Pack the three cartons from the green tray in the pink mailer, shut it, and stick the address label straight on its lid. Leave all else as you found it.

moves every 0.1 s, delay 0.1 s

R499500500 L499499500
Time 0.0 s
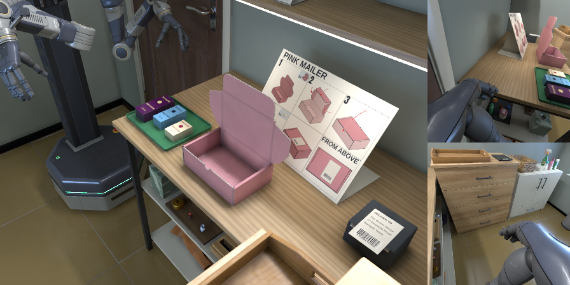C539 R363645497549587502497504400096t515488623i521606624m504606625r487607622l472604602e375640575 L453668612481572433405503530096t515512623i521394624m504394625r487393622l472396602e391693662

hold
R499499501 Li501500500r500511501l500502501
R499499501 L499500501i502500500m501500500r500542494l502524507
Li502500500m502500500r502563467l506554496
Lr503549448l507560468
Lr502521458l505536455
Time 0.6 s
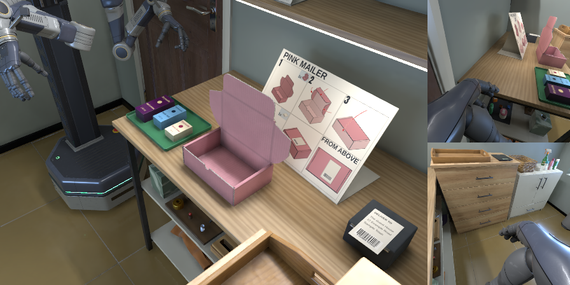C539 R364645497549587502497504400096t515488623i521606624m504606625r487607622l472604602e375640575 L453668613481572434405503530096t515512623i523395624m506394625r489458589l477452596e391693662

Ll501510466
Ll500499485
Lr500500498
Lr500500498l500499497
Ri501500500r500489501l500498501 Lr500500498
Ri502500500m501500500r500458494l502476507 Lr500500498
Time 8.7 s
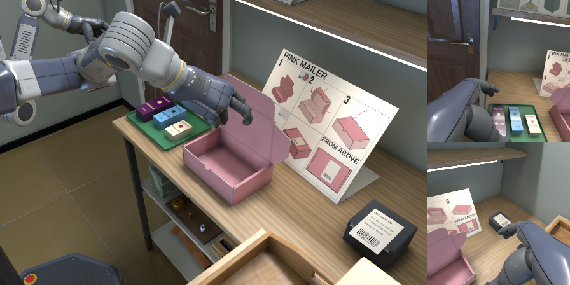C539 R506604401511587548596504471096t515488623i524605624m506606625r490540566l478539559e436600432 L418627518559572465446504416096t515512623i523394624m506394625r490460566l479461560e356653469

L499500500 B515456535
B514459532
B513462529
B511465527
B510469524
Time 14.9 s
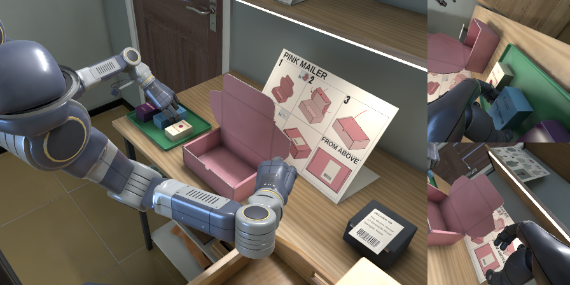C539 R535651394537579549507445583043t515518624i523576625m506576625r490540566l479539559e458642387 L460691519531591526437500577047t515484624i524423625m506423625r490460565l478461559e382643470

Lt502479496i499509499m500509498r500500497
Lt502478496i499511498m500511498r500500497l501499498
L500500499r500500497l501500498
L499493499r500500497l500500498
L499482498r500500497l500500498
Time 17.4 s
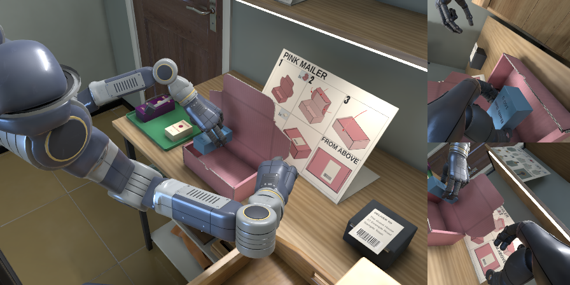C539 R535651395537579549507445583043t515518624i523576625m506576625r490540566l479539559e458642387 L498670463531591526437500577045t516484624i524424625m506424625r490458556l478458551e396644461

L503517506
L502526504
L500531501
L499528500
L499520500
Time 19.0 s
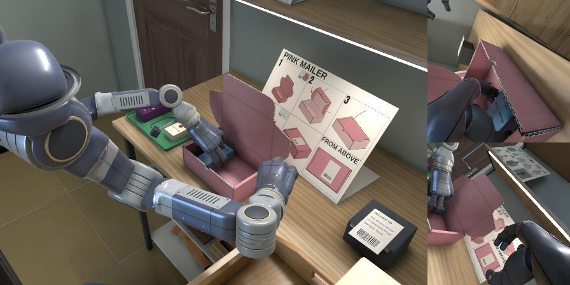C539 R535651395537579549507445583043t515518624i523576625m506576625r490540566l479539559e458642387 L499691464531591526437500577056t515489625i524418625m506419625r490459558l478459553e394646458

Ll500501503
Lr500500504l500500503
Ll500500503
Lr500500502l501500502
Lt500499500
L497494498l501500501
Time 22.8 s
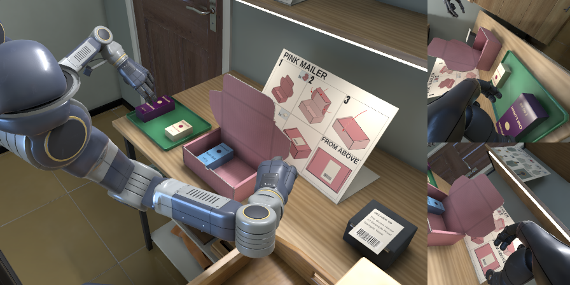C539 R535651395537579549507445583043t515518624i523576625m506576625r490540566l479539559e458642387 L439675528534590528436500577070t515496625i524411626m506411625r490459566l479461559e375643470

L506516504
L509523506
L510525507
L508523507t500492500i500508500m500508500
L507520505t500489500i500511500m500512500
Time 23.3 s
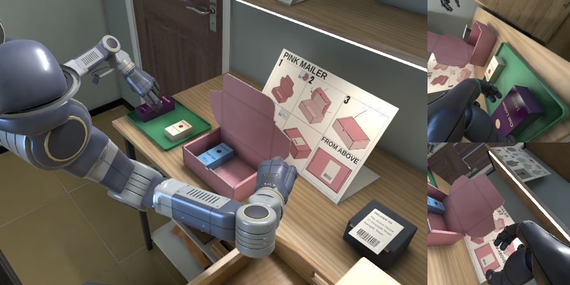C539 R535651395537579549507445583043t515518624i523576625m506576625r490540566l479539559e458642387 L444687532533590528436500577067t515494625i524413626m506413625r490459566l479461559e378642473

L505514503t500489500i500511500m500512500
L502506502t500501500i500505500m500505500
L500502500t500494499i499502499m500502499r500500499
L500502500t501484498i499506499m500505498r500500497l500500497
Lt502476497i499509499m500508498
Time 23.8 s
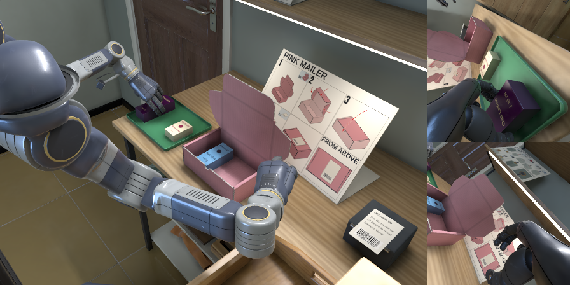C539 R535651395537579549507445583043t515518624i523576625m506576625r490540566l479539559e458642387 L445691533534590528436500577054t515489624i524420625m506420625r490459565l479461559e379641474

Lt502478497m500509498r500500497
Lt502477497i499512499m499511498r500500497l501499498
L499497499l501499498
L499489498r500500497l500499498
L499475497
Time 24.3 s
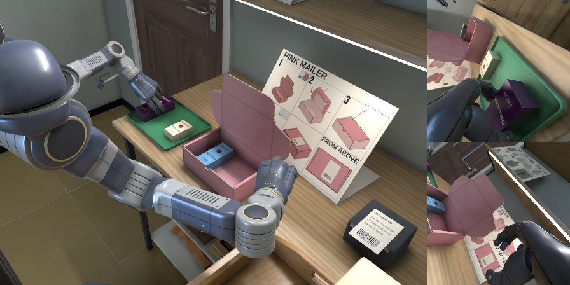C539 R535651395537579549507445583043t515518624i523576625m506576625r490540566l479539559e458642387 L445689533533590528436500577053t516488624i524421625m506421625r490460561l479460555e379641474

L498461495t501477496m500511498r500499497l500500498
L503460486
L514471472r500499498l500499498
L524483463500501500500
L528490459t500477496r500499498l500499498
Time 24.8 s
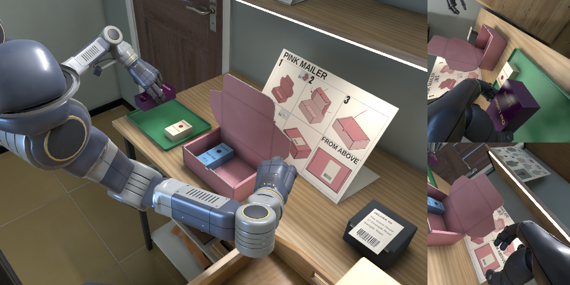C539 R535651395537579549507445583043t515518624i523576625m506576625r490540566l479539559e458642387 L451673522534590528436500577052t516488624i524421625m506421625r490458557l478459552e379644470

L529494458
L528495458
L528494458
L528494457
L528495458
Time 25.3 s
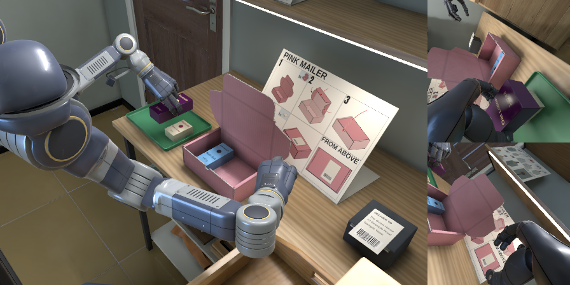C539 R535651395537579549507445583043t515518624i523576625m506576625r490540566l479539559e458642387 L467670499533590528436500577052t515488624i524421625m506421625r490458556l478458551e382647461

L529496458
L530497460
L531498461
L532499461e512497503
L532500461
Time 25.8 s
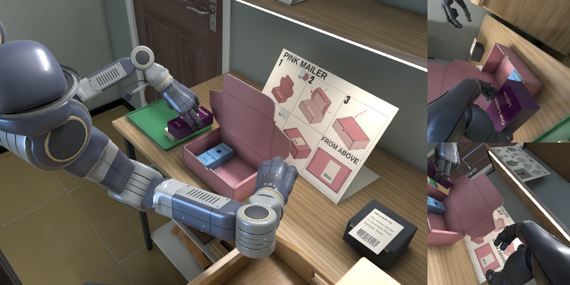C539 R535651395537579549507445583043t515518624i523576625m506576625r490540566l479539559e458642387 L485669477533590528436499577052t515488624i524421625m506421625r490458556l478458551e387647459

L532500462
L533499462
L532499462
L532500461
L529500465
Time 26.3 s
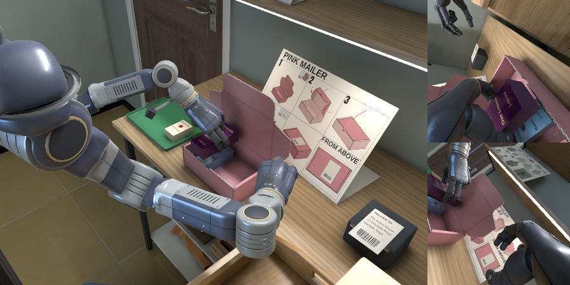C539 R535651395537579549507445583043t515518624i523576625m506576625r490540566l479539559e458642387 L504670455533590528436499577052t515488624i524421625m506421625r490458556l478458551e399644459

L523499472
L514499482
L505499493
hold
hold
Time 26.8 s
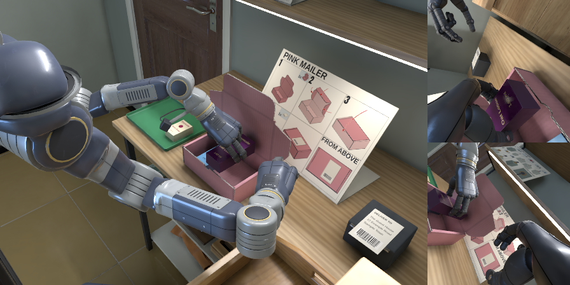C539 R535651394537579549507445583043t515518624i523576625m506576625r490540566l479539559e458642387 L511670447533590528436500577052t515488624i524421625m506421625r490458556l478458551e405641458

hold
hold
hold
L498499501
hold
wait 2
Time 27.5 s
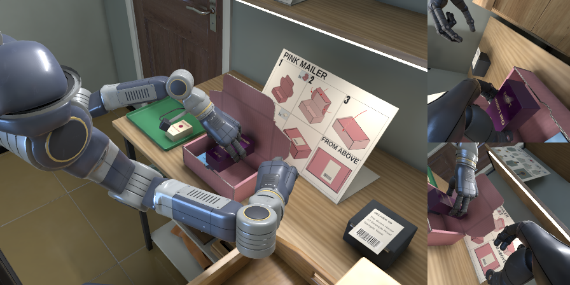C539 R535651395537579549507445583043t515518624i523576625m506576625r490540566l479539559e458642387 L511670447534590528436500577052t515488624i524421625m506421625r490458556l478458551e405641458

L503505505
L506513509500499500500
L504523507
L500531502
L498532499
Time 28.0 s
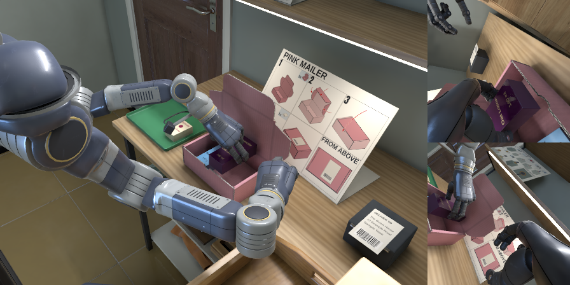C539 R535651395537579549507445583043t515518624i523576625m506576625r490540566l479539559e458642387 L513678450533590528436500576052t515488624i524421625m506421625r490458556l478458551e405641458

L498527499
L497520501
L496513504
L494507507
L493503507t501483498i500509499m500509498r500499500
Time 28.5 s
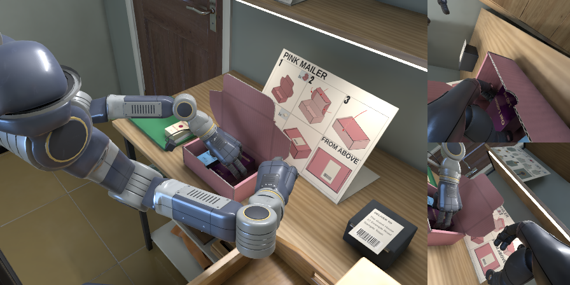C539 R535651394537579549507445583043t515518624i523576625m506576625r490540566l479539559e458642387 L512690451533590528436500577052t515488624i524421625m506421625r490458556l478458551e403643457

L494502505t501494500i500503500m500503500
Lt500501500i500499500m500499500r500501500
Lt500502500i500498500m500498500r500501500
Lt500503500i500497500m500497500
Lt500504500i500496500m500496500
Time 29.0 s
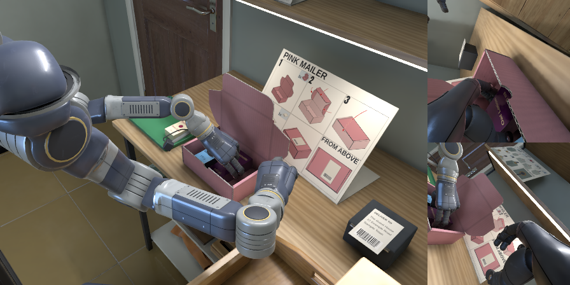C539 R535651394537579549507445583043t515518624i523576625m506576625r490540566l479539559e458642387 L511691453534590528436500576057t514490624i524418625m506418625r490458556l478458550e402643457

Lt501504500i500496500m500496500r500501502l501502502
Lt501504500i500498500r500501506l501502505
L498497499m500499500r500501505l500501504
L495488497l499499504
L491478493r499499504l500501504
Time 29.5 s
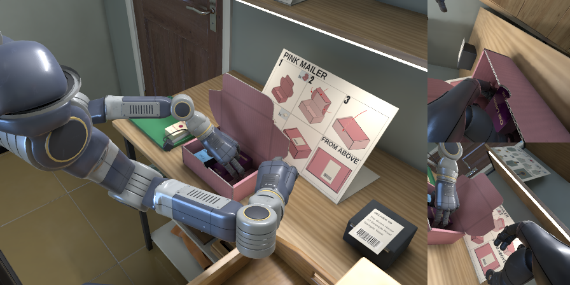C539 R535651395537579549507445583043t515518624i523576625m506576625r490540566l479539559e458642387 L510690452533590528436499577065t515493625i524414626m506414625r491459561l478460555e401644457

L488469490t500499500l501501504
L485464490499498500500t500505500i500494500m500494500r500500502
L481466497498493500500t500513500i500485500m500486500r500500502
L478473507496487501500i500488500r500501501
L476484518493480501500i500493499r500501501
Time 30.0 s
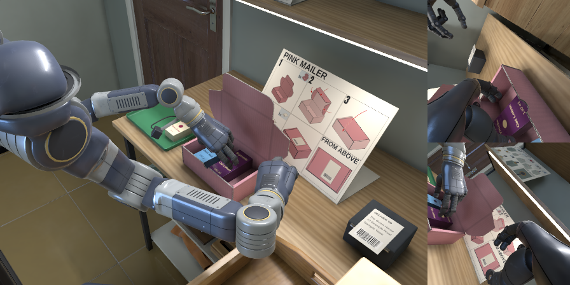C539 R535651394537579549507445583043t515518624i523576625m506576625r490540566l479539559e458642387 L502674449532590529430502571085t515503625i524403626m506404626r490459565l479461559e395647454

L475492528491474501500
L474496531491472501500
L475496532491472501500
L475496531491472501500
L475496531491472501500
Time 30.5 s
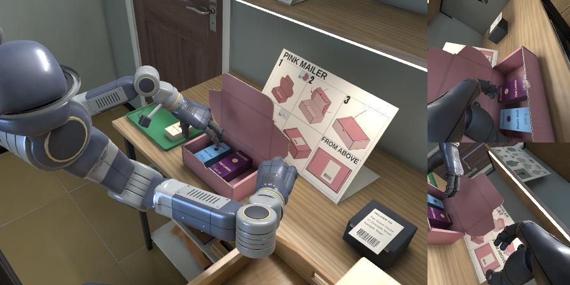C539 R535651395537579549507445583043t515518624i523576625m506576625r490540566l479539559e458642387 L488670465516596524404509528092t515507625i524400625m506400625r490460566l479461559e384651447

L475496532491472501500
L476498533492472502500
L479502535492473502500
L481505538491473501500
L484509541491472501500
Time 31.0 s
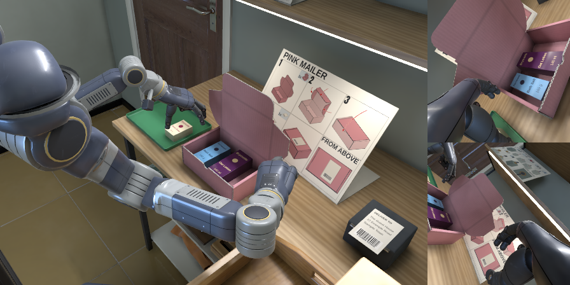C539 R535651395537579549507445583043t515518624i523576625m506576625r490540566l479539559e458642387 L475670484504599513404507473092t515507625i524400625m506400625r490460566l479461559e382652445

L487511539492473501500
L490509532494479501500
L492506523495485500500
L495502511498492500500
L498500502
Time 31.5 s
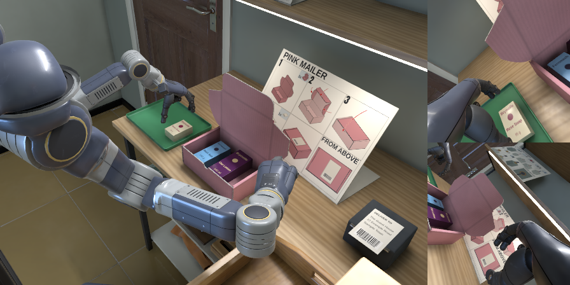C539 R535651395537579549507445583043t515518624i523576625m506576625r490540566l479539559e458642387 L469675501500600500422500437092t515507625i524400625m506400625r490460566l479461559e385651448

hold
hold
hold
hold
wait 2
L499512499
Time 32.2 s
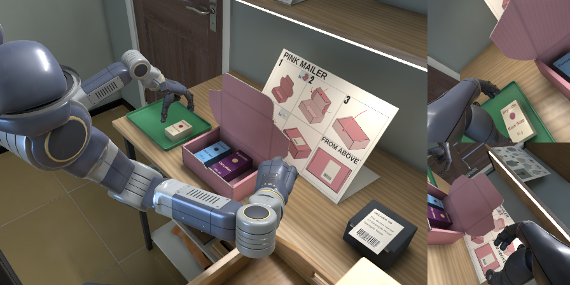C539 R535651395537579549507445583043t515518624i523576625m506576625r490540566l479539559e458642387 L469675501500600500422500437092t515507625i524400625m506400625r490460566l479461559e385651448

L498525500
L498529500500499500500
L498527501t500497500i500506501m500504500
L498524500t500489500i500514501m500512500
L499520500t500489500i500512500m500512500
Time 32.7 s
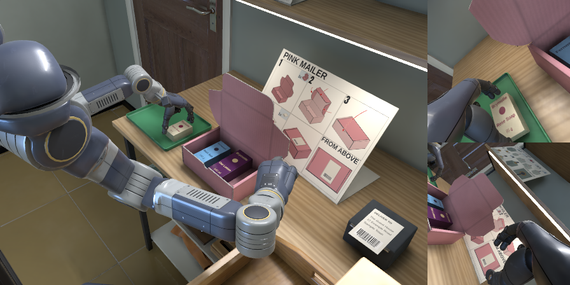C539 R535651395537579549507445583043t515518624i523576625m506576625r490540566l479539559e458642387 L468689501500600500423500436082t515502625i524406626m506405625r490460566l479461559e382652445

L499512499t500490500i500497500m500510500
L498506499t500496501i499499500m500501500
L499504499t501488501i499505500m500504499r500500498l500500498
L499503499t501479501i499511500m500509499r500500497
Lt501477500i500510500m500511499r500500497l501500497
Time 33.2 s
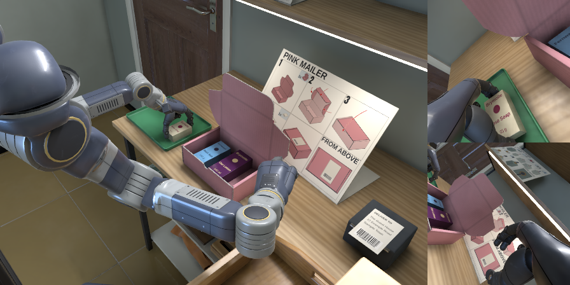C539 R535651395537579549507445583043t515518624i523576625m506576625r490540566l479539559e458642387 L468692501500600500423500436076t515500625i523409626m506409625r490460564l479461558e381652445

Lt501476499i500510500m500512499r500500497
L499499499r500500497l501499498
L499492499r500500497l500500498
L499481498t501477500r500500497l500500498
L499465496
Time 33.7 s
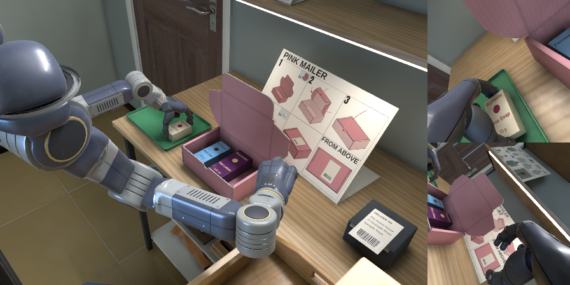C539 R535651395537579549507445583043t515518624i523576625m506576625r490540566l479539559e458642387 L468689501500600500423500436075t515499624i524409625m507409625r490460560l479461554e382652445

L500455491r500499498l500499498
L509460479500499500500
L521471466
L529483460r500499498l500499499
L533491459
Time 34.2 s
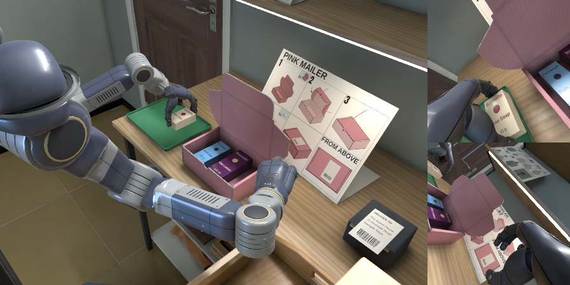C539 R535651395537579549507445583043t515518624i523576625m506576625r490540566l479539559e458642387 L476671487500600501424500436075t515499625i524409625m507409625r490459557l478459552e388650448

L534497459e521493508
L534499459r499498499l500499499
L534500460
L535500460
L535500460
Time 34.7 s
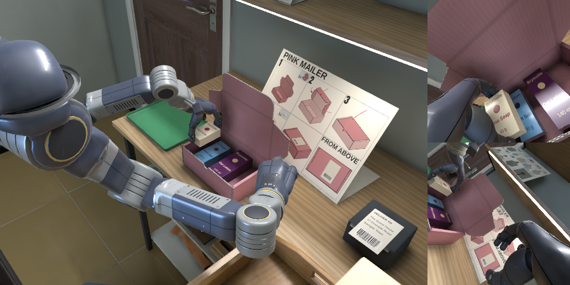C539 R535651395537579549507445583043t515518624i523576625m506576625r490540566l479539559e458642387 L496671465499600500424500436075t515499625i524409625m507409625r490457556l478458551e402645450

L535499460
L535499460
L533500461499500499500
L528499466
L521499474
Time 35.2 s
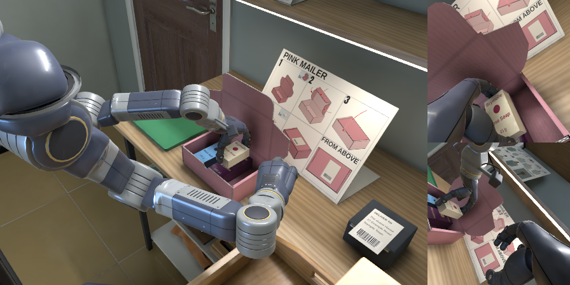C539 R535651394537579549507445583043t515518624i523576625m506576625r490540566l479539559e458642387 L516671443499600500424500435075t515499625i524409625m507409625r490457556l478458551e420636444

L511499486
hold
hold
hold
hold
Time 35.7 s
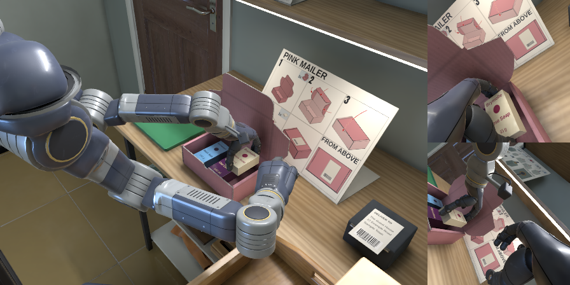C539 R535651395537579549507445583043t515518624i523576625m506576625r490540566l479539559e458642387 L519671440500600500424500435075t515499625i524409625m507409625r490457556l478458551e422634443

hold
Lt502477500
L498499501
hold
hold
hold
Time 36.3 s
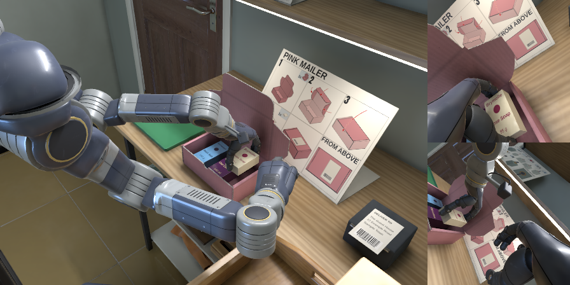C539 R535651395537579549507445583043t515518624i523576625m506576625r490540566l479539559e458642387 L519671440500600500424500436075t516499625i524409625m507409625r490457556l478458551e422634443

L500508499
L501519499
L500526500
L499528500
L498526500
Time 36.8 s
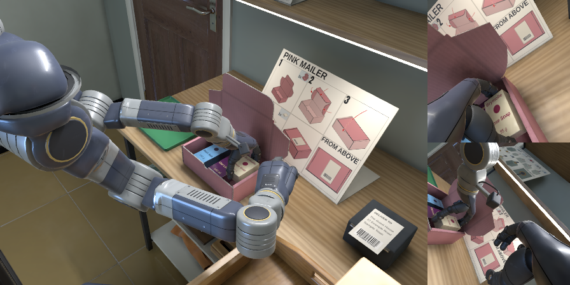C539 R535651394537579549507445583043t515518624i523576625m506576625r490540566l479539559e458642387 L519682440500600500424500435075t516499625i524409625m507409625r490457556l478458551e422634442

L498522500
L498517501
L498513501t500483501i499508501m499509500
L498507501t500494500i500503500m500503500
L498502501t500501500i500499500m500499500
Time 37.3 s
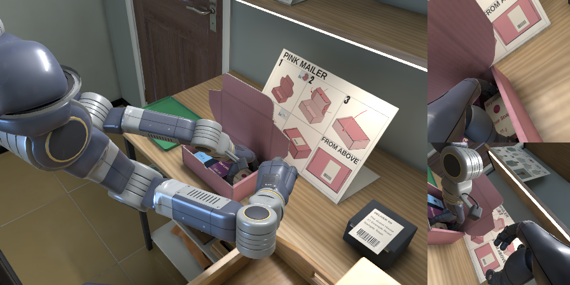C539 R535651394537579549507445583043t515518624i523576625m506576625r490540566l479539559e458642387 L519692440500600500424500436076t516499625i524409626m506409625r490457556l478458551e421635441

Lt500502500i500498500m500498500
Lt500503500i500497500m500497500
L499499500i500497500m500497500
Li500496500m500496500r500501501l500500501
L498498500r500502504l501502503
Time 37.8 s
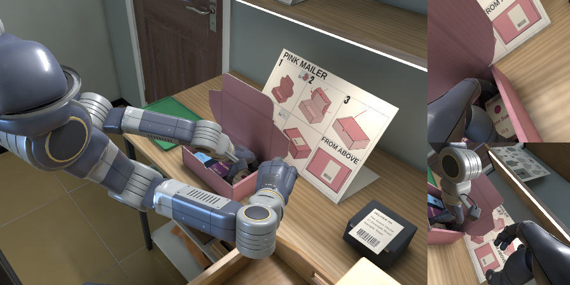C539 R535651394537579549507445583043t515518624i523576625m506576625r490540566l479539559e458642387 L519692440500600500424500436084t516503624i524404625m507405625r490457556l478458551e421635441

L498488500t499500500i500499500l501502506
L498477500r500501506l500501503
L499467500r500501505l501502503
L498461501501501500500t500496500i500504500m500504500r500501506l501501504
L491461506502508500500t500488500i500512500m500512500
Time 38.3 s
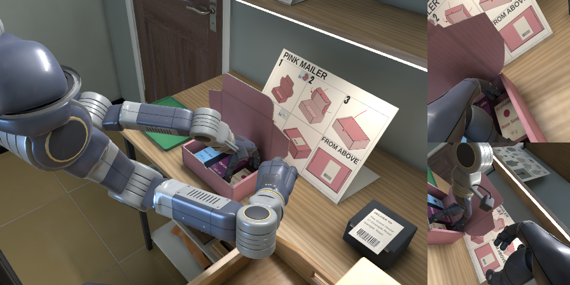C539 R535651394537579549507445583043t515518624i523576625m506576625r490540566l479539559e458642387 L519678440500600500423501436083t515502624i524404625m506404625r490460564l479461558e421635442

L484465513503516501500i500512500m500512500e487508518
L478472518505523502500t500489500i500511500m500512500e480511521
L474477520505527501500t500489500i500510500m500510500e476512519
L473480521505529501500t500497500i500501500m500501500r500500499
R499499500 L474480521506529501500t500491499i500505499m500504499r500499498l500500498
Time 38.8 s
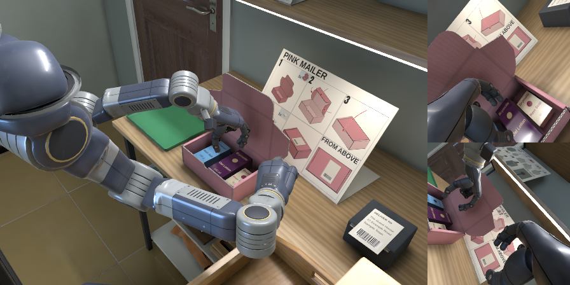C539 R535651395537579549507445583043t515518624i523576625m506576625r490540566l479539559e458642387 L507663450501600509403503475050t515486625i524421626m506421625r490460566l479461560e409641452

R501496505498495499500e507501495 L475480522506528501500t500497500i500503500m500503500r500499500l500501500
R504493511496488498500e516500490 L476480523506528501500t500494500i500505500m500505500r500500499l500500499
R507490518493481498500e527497487 L477482526506529500500t500501500i500501500m500501500r500500501l500500501
R509486523492476497500e535493485 L479482528505529499500
R510485524491474496500e538489485 L480482529505529498500i500499500m500499500
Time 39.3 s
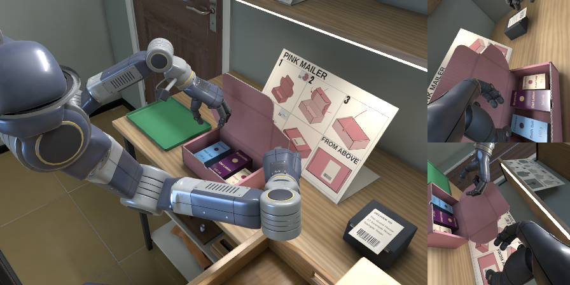C539 R538647402526583550482453587043t515518624i523576625m506576625r490540566l479539559e469641382 L495652464509598518405503530043t515482624i524424625m506424625r490460566l478461559e401643461

R510485525491473495500e538485484 L480482530505529498500
R509485525493473494500e538484480 L480483531504528497500
R508485525494473492500e537482478 L481483531503528496500
R508488525494473492500e536477482 L481483531503529496500
R507492526495474492500e535471489 L484484531503529496500
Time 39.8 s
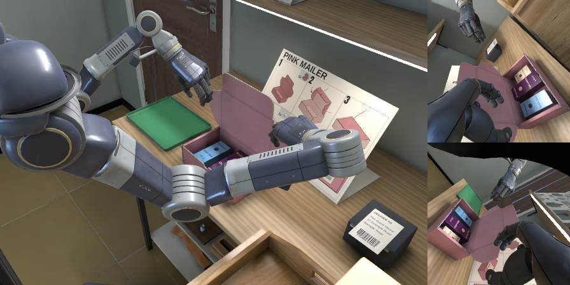C539 R544640416511588546435471570043t515518624i523576625m506576625r490540566l479539559e490631372 L485643481526595516435505576044t515483624i524424625m506424625r490460566l478461559e398637473

R506497527496474491500e530468498 L492489529503528496500
R504501527496474490500e526465507 L502494526502528496500
R503503527497475490500 L513499523501527495500
R503505526498476491500 L521504519501526495500
R502505522499480493500 L521506514501522496500
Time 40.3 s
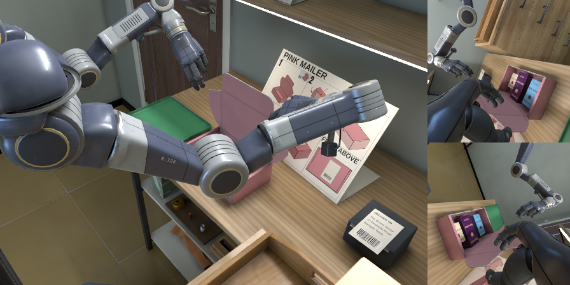C539 R547641431503590543406489531043t515518624i523576625m506576625r490540566l479539559e503611376 L489641494540592501483506598044t515483624i524424625m506424625r490460566l478461559e407621485

R501504516499485494500 L518504510501517496500
R499501508499491496500 L509502506501510497500
L501500501
hold
hold
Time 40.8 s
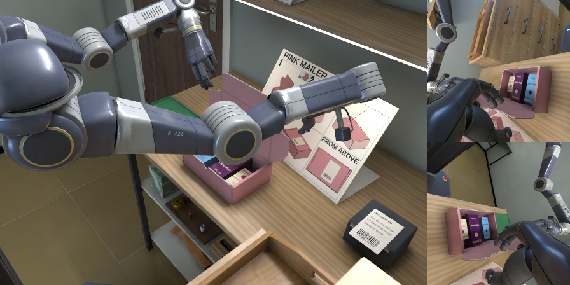C539 R547642435502590543402494516043t515518624i523576625m506576625r490540566l479539559e506602380 L495642497543590495500506600044t515483624i524424625m506424625r490460566l478461559e414612487

L499500500
hold
hold
R496499499
hold
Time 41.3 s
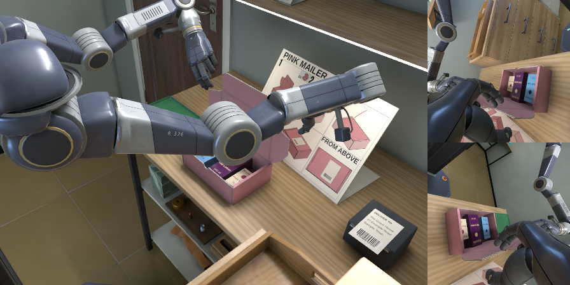C539 R547642435502590543402494517043t515518624i523576625m506576625r490540566l479539559e506602380 L495642497543590495500505600044t515483624i524424625m506424625r490460566l478461559e414612487

hold
hold
R494508504 L503508495
R490517509 L508517491500501500500
R488522511 L510521489
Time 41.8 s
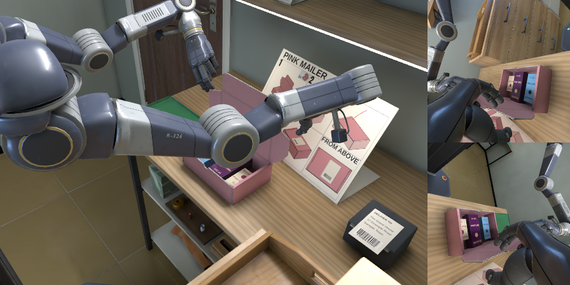C539 R545646437502590543402494517043t515518624i523576625m506576625r490540566l479539559e504605381 L497646495543590495500506600045t515483624i524424625m506424625r490460566l478461559e415613485

R489521511500502500500 L510520489500500500500
R491514507500505504500 L507515491496497502500
R494505503499508509500 L503507494492493503500
R497500501499510512500 L500501497489490503500
R497499500498511512500 L499499498488488504500
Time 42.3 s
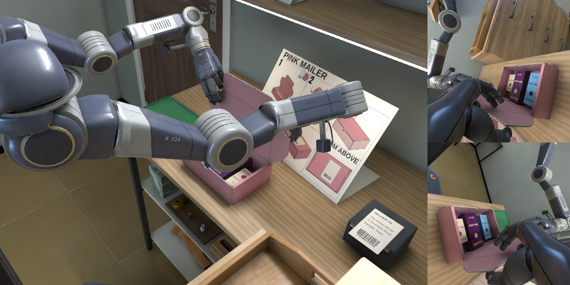C539 R542653441496591541405483528044t515518624i523576625m506576625r490540566l479539559e503606382 L500653492540591489491516598045t515483624i524424625m506424625r490460566l478461559e418613483

R496498499498513510500 L498499498491486504500
R495498497498516507500 L497499496494485503500
R493498497498517505500 L496498495495484503500
R492498497498517504500 L496498495496483503500
R492498497498517504500 L496498495497483502500
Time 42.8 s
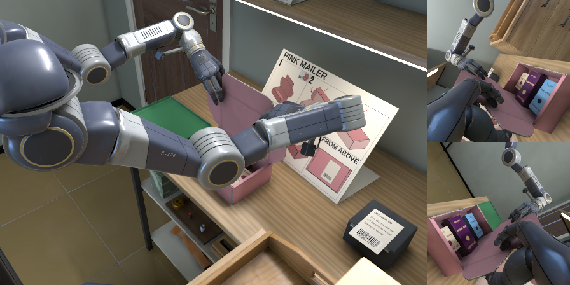C539 R540653440496592539421473555045t514516624i523576625m506576625r490540566l479539559e497620378 L499653490537592488461527588045t514483624i524424625m507423625r490460566l478461559e411624480

R492499498499517504500 L496498495497483501500
R492499499499517503500 L497499494497482501500t501499500
R492499499500518502500t502502500m500501500 L498499494498482501500
R492500500501518502500 L498499493498482500500t503498500m499500500
R492500500501517501500t503502500 L498500493499482498500t503498501m498500501
